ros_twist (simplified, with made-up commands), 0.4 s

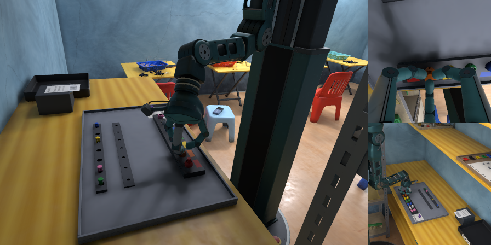R 377 100 41, 0 1 -100, -75 -66 0, 14, tips 0 -16 137, 13 7 137, -13 8 137. Base. Camera 671 536 394, -50 -74 -46, -84 54 5

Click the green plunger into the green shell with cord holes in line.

twist: {linear: {x: 0.038, y: -0.001, z: 0.022}, angular: {x: 0.00, y: 0.00, z: -0.04}}
gripper: {position: 0.019}
thumb: {thumb_x: 0.000, thumb_y: -0.002, thumb_z: 0.000}
index: {index_x: 0.003, index_y: 0.002, index_z: 0.000}
middle: {middle_x: -0.003, middle_y: 0.002, middle_z: 0.000}
cmd_vel: {linear: {x: 0.000, y: 0.000}, angular: {z: 0.000}}
